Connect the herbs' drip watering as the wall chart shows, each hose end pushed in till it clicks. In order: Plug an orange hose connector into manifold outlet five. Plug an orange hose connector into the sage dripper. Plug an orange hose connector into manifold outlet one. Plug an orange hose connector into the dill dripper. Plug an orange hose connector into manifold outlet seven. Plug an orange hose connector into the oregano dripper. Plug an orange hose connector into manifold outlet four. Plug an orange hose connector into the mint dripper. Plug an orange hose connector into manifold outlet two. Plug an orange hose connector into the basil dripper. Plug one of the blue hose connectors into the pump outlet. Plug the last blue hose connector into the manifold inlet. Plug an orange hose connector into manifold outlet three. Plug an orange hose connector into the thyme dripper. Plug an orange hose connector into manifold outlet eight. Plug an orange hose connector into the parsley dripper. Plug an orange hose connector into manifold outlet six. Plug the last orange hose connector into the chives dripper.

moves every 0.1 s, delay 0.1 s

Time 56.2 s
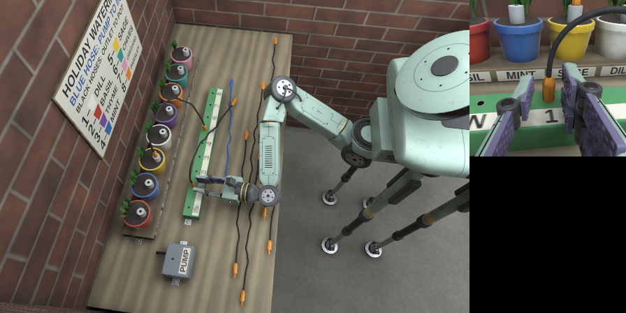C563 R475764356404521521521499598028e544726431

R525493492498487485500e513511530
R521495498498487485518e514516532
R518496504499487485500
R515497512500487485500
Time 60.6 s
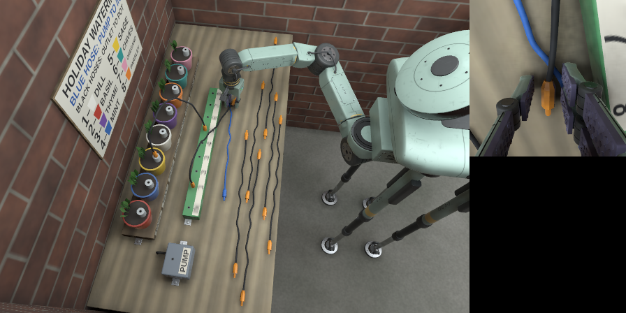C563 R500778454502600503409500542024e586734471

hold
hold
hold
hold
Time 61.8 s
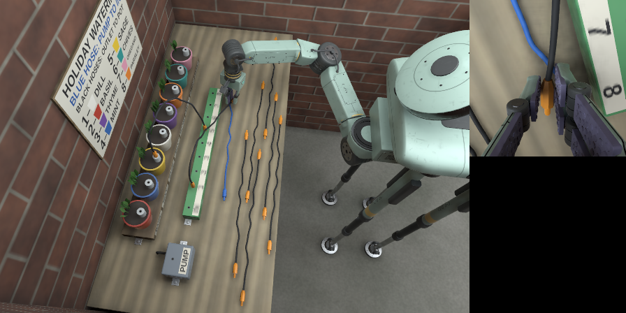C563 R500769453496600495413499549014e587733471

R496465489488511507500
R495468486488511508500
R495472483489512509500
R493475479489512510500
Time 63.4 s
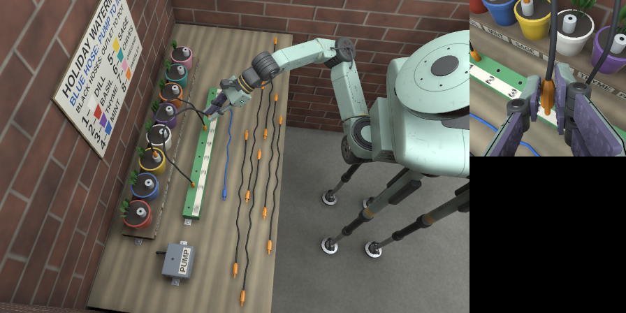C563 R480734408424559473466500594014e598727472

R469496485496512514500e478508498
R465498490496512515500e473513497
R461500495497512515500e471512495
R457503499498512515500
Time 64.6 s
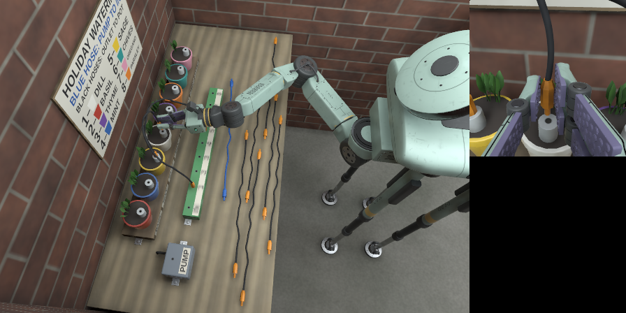C563 R441738403402520500500501600014e566742463

hold
hold
R500502501500500503500
R501504501501500506500
R501505501501500506500
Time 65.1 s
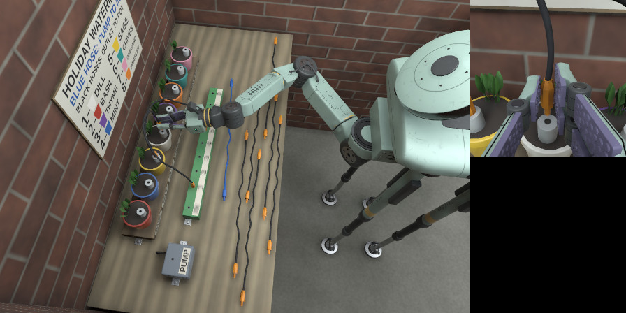C563 R441738403402518500500500600014e566743463

R501504500500500505500
R500504500500500504500
R500504500
R500504500
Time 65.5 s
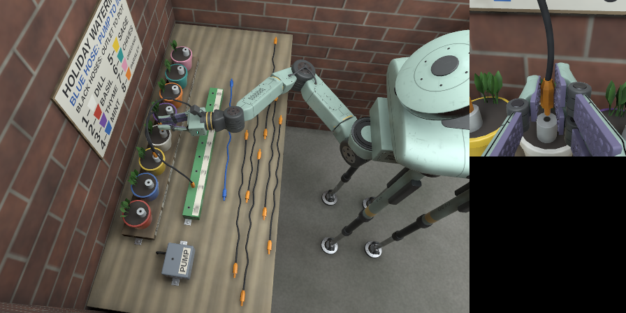C563 R441740403401510500500499600014e566750465

R500505500
R500508500
R500509500
R500511500
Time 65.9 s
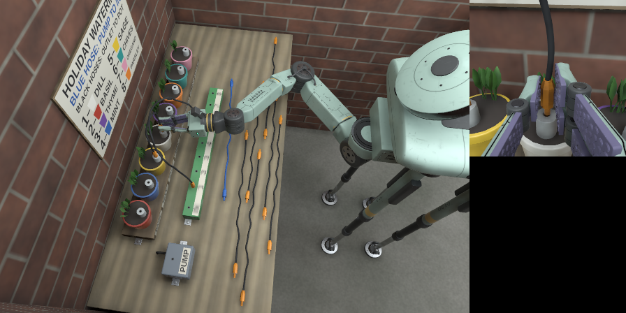C563 R441742403400509500500499600014e566752465

R499513500e501503501
R499512501500500498500
R498513501500500496500
R498513501500500495500
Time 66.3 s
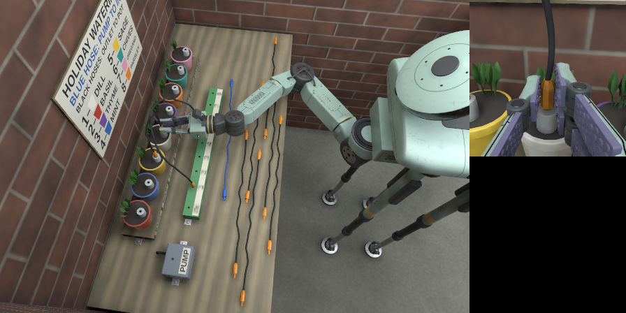C563 R441744403400509500500499600014e566754465

R498508500500500495500
R499504500500500497500
R500500501500500500500
R500499501
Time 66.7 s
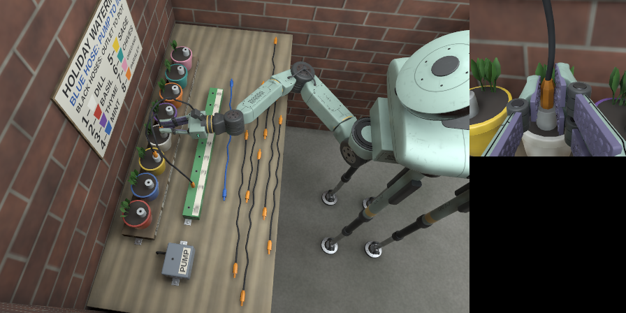C563 R441745403401511500500499600014e566752465

hold
hold
R500499500500501501514
hold
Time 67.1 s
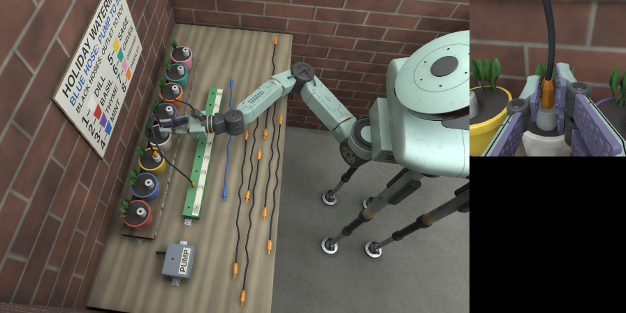C563 R441745403401511500500499600014e566753465

R500499500500500500500
R500500500
hold
hold
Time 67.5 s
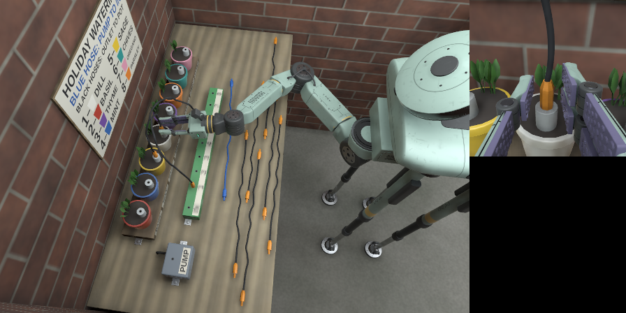C563 R441744403401510500500499600028e566753465

R505500500
R515499500
R529498500500501499500e517494510
R542497500500502498500e524490513
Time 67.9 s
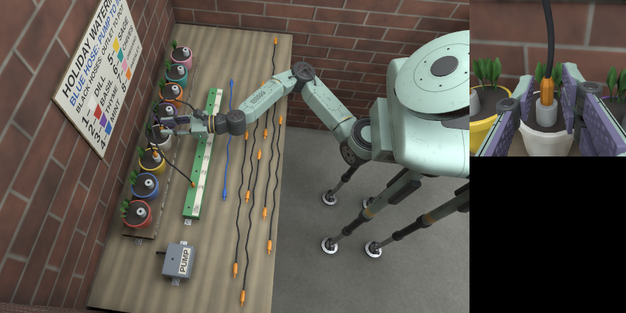C563 R446744403401511500500499600028e570752468

R550496500500503498500e528488514
R553496501500504497500
R555495500500505495500
R556495500499507492500e524477506
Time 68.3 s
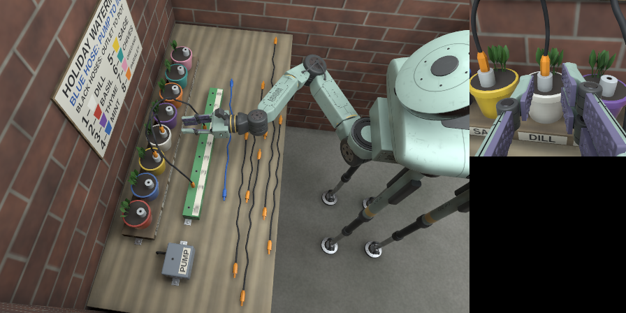C563 R464743403401513504504499600028e579749472

R551495501499510490500e516470500
R544495501498513488500e506464493
R536496501497514486500
R527496501497514486500
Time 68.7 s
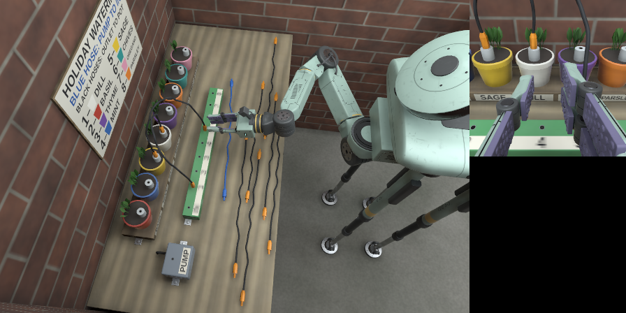C563 R486741404405526517517500599028e587738472

R520497502497514487518
R518499503496515487500
R518501504495515487500
R517503505494515487500
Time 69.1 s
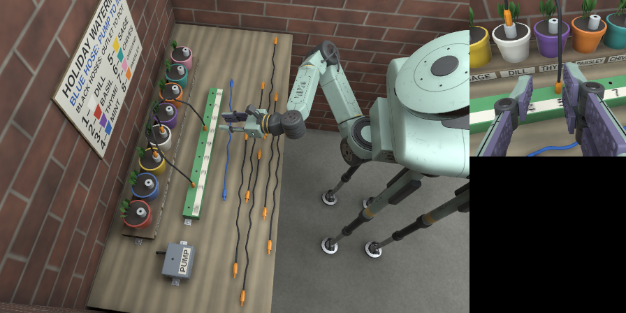C563 R497740405419547535539500592037e582724465

R516505506493515487500
R516506506493515488500
R515507506493514489500
R515508507492515489500
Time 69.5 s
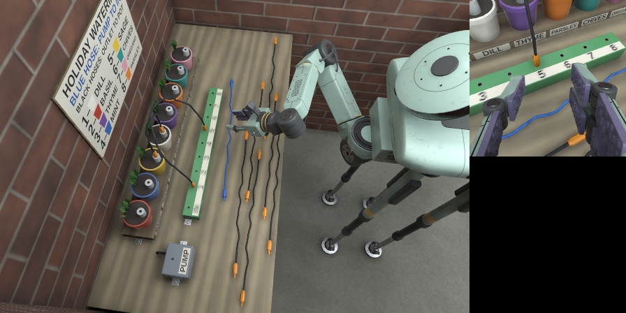C563 R503741407434561544555500583046e579721462

R515509508491515489500
R515510508491514490500e505491497
R515510507490514491500e511487498
R516509507490514491500
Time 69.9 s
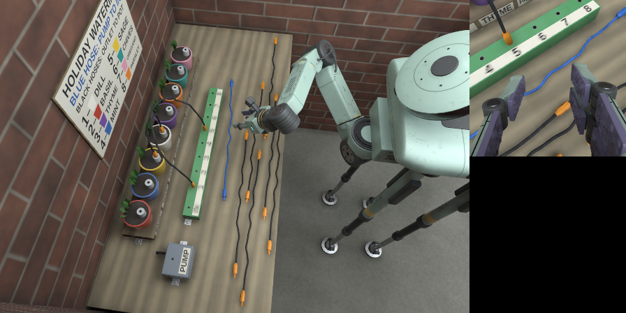C563 R511746411457577547573500568046e580717460

R515508507489514491500
R514509508489514492500
R514509508489514493500
R515509507489514493500e514499506
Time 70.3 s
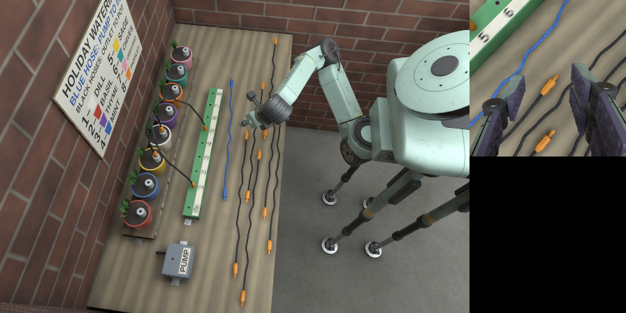C563 R516749413474587541585500553046e581718461

R515509507488514494500e519495506
R515508507488514495500e518500508
R515509507487514496500e515509511
R514509506487514496500
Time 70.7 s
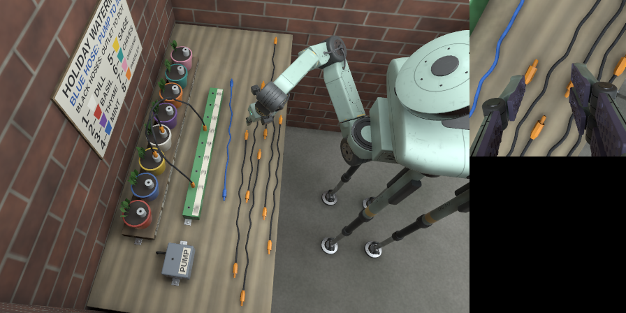C563 R523753416489595529594500534046e587718464

R513509506487514497500
R513509506487514497500
R512510506487514498500
R511511505487514499500
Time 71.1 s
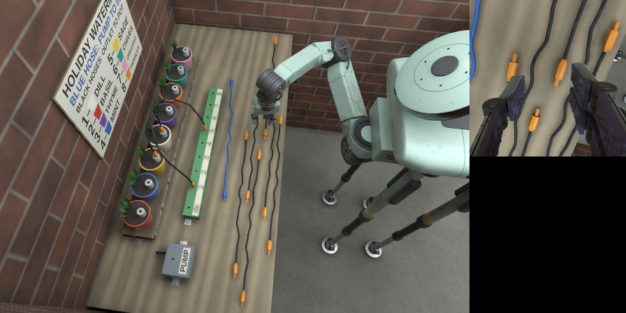C563 R529757419498599511599500514046e594724469

R509512504487513499500
R507512502487513500500e525509508
R504512501489511500500e525502505
R502509501492508500500
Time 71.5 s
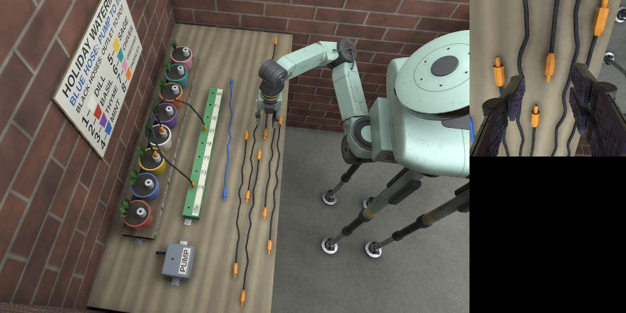C563 R533762421499600490600500492046e606730475

R500506500496504500500
hold
hold
hold
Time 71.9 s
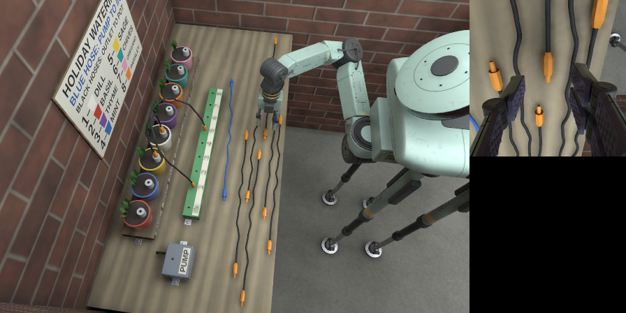C563 R533765421498599485599500486046e607731475

R500506502500500500482
R501513503
R501521504
R501524505
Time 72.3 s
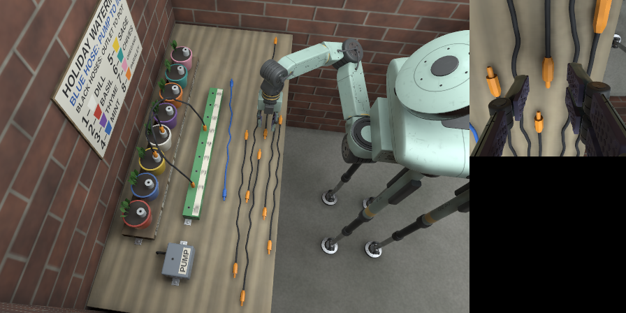C563 R533768422498599485599500486034e608733476

R500522504
R501516502
R500511500500501501500
R500507500
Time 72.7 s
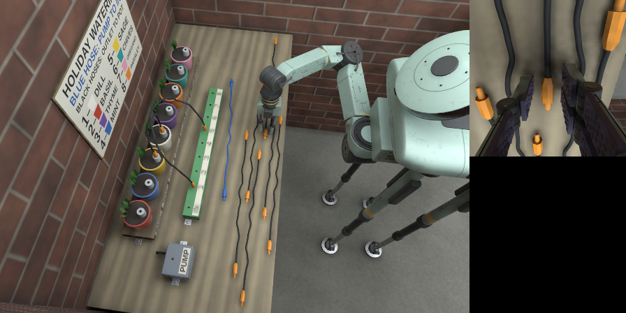C563 R533777423498599485599500486028e610738477

R500504500500500500500
R500501500
hold
R500500500500500500472
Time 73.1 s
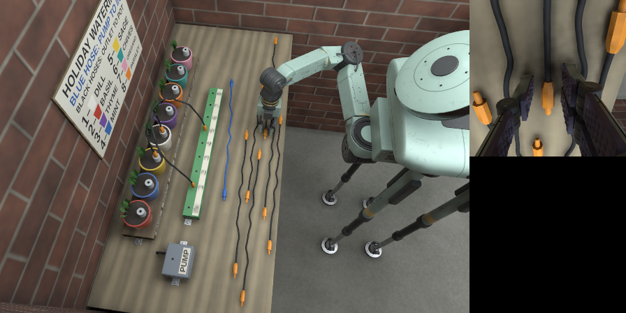C563 R533778423498599485599500486028e610738478

hold
hold
hold
hold
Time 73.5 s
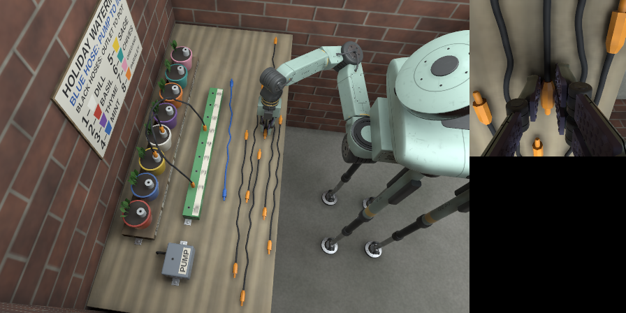C563 R534778423498599485599500486014e610738478

hold
hold
hold
hold
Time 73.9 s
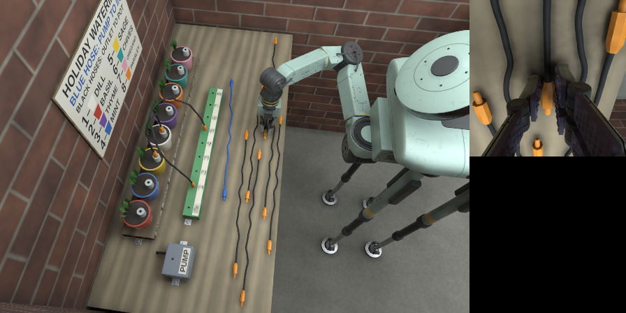C563 R534778423498599485599500486014e610738478

hold
R500495500503498500500
R500491501506496499500
R500486501510494499500
R499482501513492499500
